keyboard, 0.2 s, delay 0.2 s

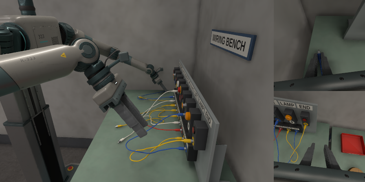R 6 286 407, 57 82 -6, -11 0 -99, 34. L 247 590 1411, 58 81 8, 13 0 -99, 13. Base. Camera 607, -1 38 92, 100 3 0

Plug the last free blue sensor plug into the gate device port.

L> a10 r27 s3 x12
